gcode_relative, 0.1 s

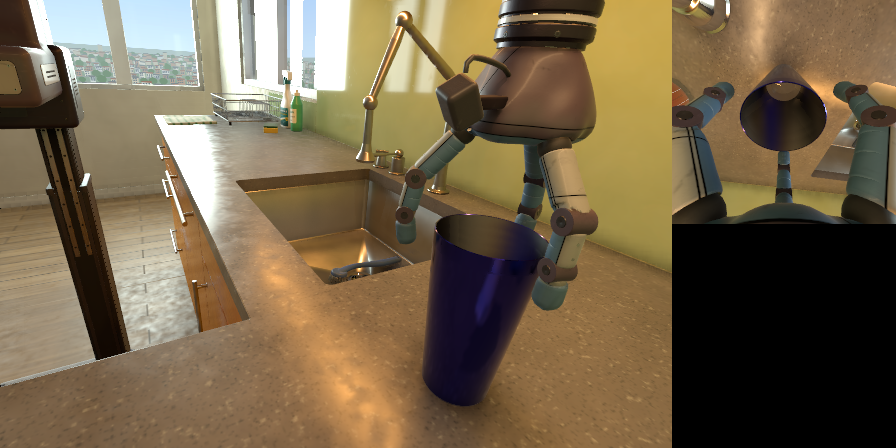R 737 601 1069, 0 0 -100, -96 29 0, 121, tips 0 -68 147, 59 34 147, -59 34 147. Camera 908 354 1197, -80 45 -40, 47 88 5

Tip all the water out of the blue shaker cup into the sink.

G91 G1 X0.0 Y0.0 Z-2.1 A0.0 B0.0 C0.0 S121.0
